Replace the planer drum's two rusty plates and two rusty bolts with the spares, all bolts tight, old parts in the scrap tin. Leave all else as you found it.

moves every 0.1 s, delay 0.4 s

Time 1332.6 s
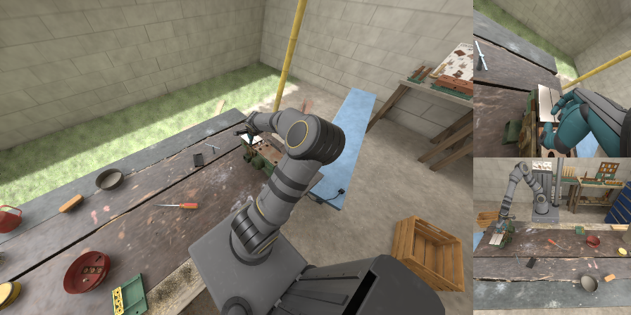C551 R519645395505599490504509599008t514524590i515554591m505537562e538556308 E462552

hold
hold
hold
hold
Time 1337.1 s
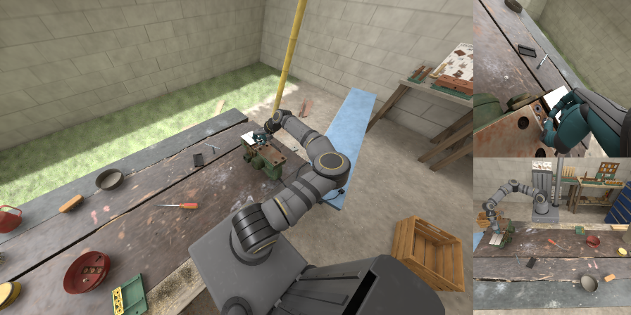C551 R529653398508599488423513562002t514527590i515547592m505537556e566592315 E462552

R499494501
R499493501
R499493501
R499493501
R499494501
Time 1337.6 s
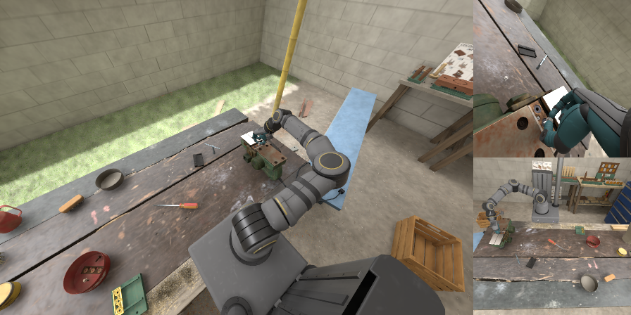C551 R529653398508599488423513562002t514527590i515547592m505537557e566592315 E462552

R499495501
hold
hold
hold
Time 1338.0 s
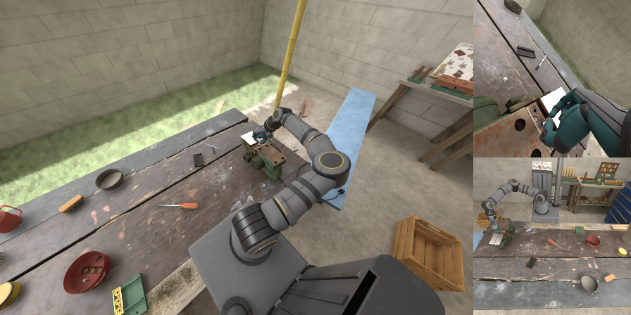C551 R529651398508599488423513562002t514527590i515547592m505537557e565591315 E462552

hold
R497494500500501500500
R495488499500503500500
R493486499501506500500
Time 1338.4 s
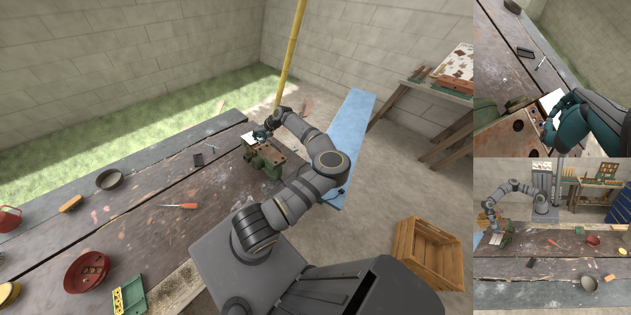C551 R528650399508599488423513562002t514527590i515547592m505537557e565590315 E462552

R493489498501509500500
R491493498501512501500
R490495498502515501500
R488496497502517501500
R487496497502518501500
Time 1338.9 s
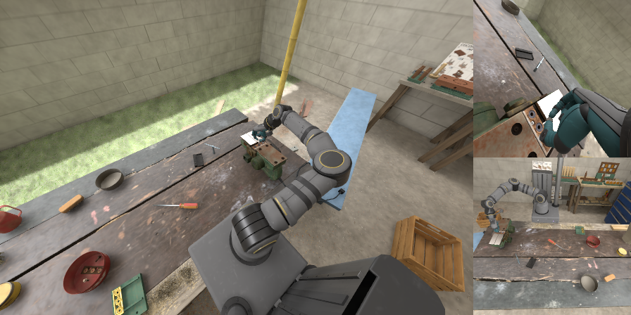C551 R528647398507599488424513564002t514527590i515547592m505537557e565588314 E462552

R486497497502518501500
R486497497502518501500e491479492
R486497497502518501500
R486497496502518501500
